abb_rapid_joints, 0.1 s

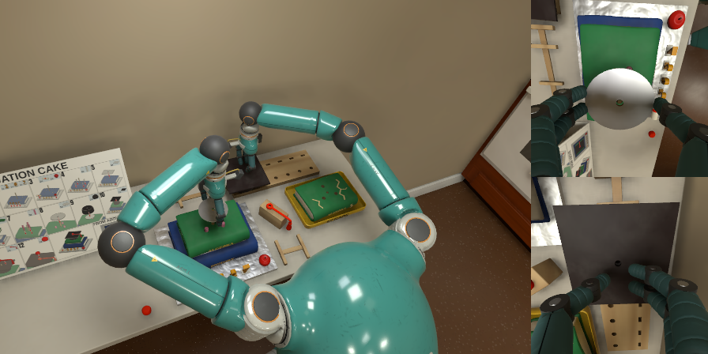R joints 131 34 -94 59 110 -86 56, 618 -26 105, 1 -1 -100, 100 -9 1, 21, tips 0 -20 146, 12 19 147, -12 18 147. L joints 132 77 -75 115 -65 98 -116, 433 181 204, 0 1 -100, -100 9 0, 78, tips 0 50 146, 12 -46 147, -12 -46 147. Torso joints 367. Base. Camera -171 463 1133, 52 -39 -76, -48 -87 11
T_ROB_R: MoveAbsJ [130.9,34.2,-93.5,58.9,110.2,-85.9,55.9], vmax, fine, tool0;
T_ROB_R: g_MoveTo 21.4;
T_ROB_R: Set_thumb [0.0,-19.8,145.6];
T_ROB_R: Set_index [11.5,18.9,146.7];
T_ROB_R: Set_middle [-11.5,18.3,146.6];
T_ROB_L: MoveAbsJ [131.5,76.6,-74.8,114.9,-64.8,97.8,-115.7], vmax, fine, tool0;
T_ROB_L: g_MoveTo 78.2;
T_ROB_L: Set_thumb [0.0,49.6,145.6];
T_ROB_L: Set_index [11.5,-45.5,146.9];
T_ROB_L: Set_middle [-11.5,-45.9,146.9];
Set_torso [367.3];
Set_base [0.0,0.0,0.0];

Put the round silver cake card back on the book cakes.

T_ROB_R: MoveAbsJ [130.9,34.3,-93.5,58.9,110.2,-85.8,55.9], vmax, fine, tool0;
T_ROB_R: g_MoveTo 21.6;
T_ROB_R: Set_thumb [0.0,-19.4,145.7];
T_ROB_R: Set_index [11.5,18.5,146.6];
T_ROB_R: Set_middle [-11.5,17.9,146.7];
T_ROB_L: MoveAbsJ [130.9,76.7,-74.8,115.3,-65.3,97.2,-115.6], vmax, fine, tool0;
T_ROB_L: g_MoveTo 62.7;
T_ROB_L: Set_thumb [0.0,46.6,145.6];
T_ROB_L: Set_index [11.5,-43.0,146.9];
T_ROB_L: Set_middle [-11.5,-43.8,146.9];
